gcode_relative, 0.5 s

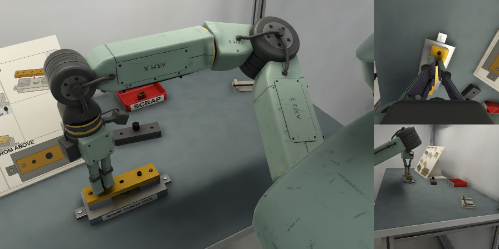R 584 195 72, 0 -1 -100, 99 13 0, 4. Base. Camera 113 305 587, 63 -44 -64, -58 -81 -2

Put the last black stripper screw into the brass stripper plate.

G91 G1 X0.0 Y0.0 Z0.0 A0.0 B0.0 C0.0 S19.9
